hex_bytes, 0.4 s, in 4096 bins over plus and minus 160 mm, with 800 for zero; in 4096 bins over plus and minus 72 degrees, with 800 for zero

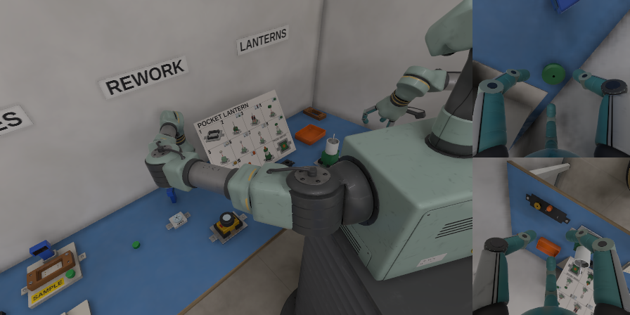R 490 526 792, -4 89 46, -85 21 -48, 55, tips 0 -36 147, 30 18 147, -31 17 147. L -271 641 754, 0 100 9, -99 1 -14, 78, tips 0 47 147, 41 -23 147, -41 -24 146. Base. Camera 717, -6 63 78, 100 10 0

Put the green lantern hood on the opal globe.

8048027F68008008009CE8008008008008008008008008007E380C85D800800800726800800800800800800800800800800800800
